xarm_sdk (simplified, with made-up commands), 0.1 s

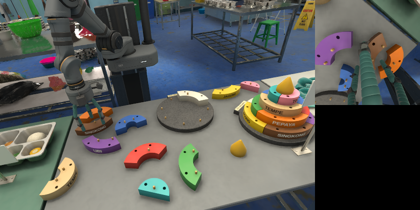R 433 -195 59, -1 1 -100, -28 -96 0, 90. Base. Camera 1134 49 582, -81 9 -57, 18 98 -10
arm.set_servo_cartesian([432.8, -195.1, 58.6, -179.8, 0.6, -16.3])
arm.set_gripper_position(599)
base.move(0.0, 0.0, 0.0)

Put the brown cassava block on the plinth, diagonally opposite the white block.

arm.set_servo_cartesian([432.7, -195.1, 33.7, -179.9, 0.5, -16.0])
base.move(0.0, 0.1, 0.0)
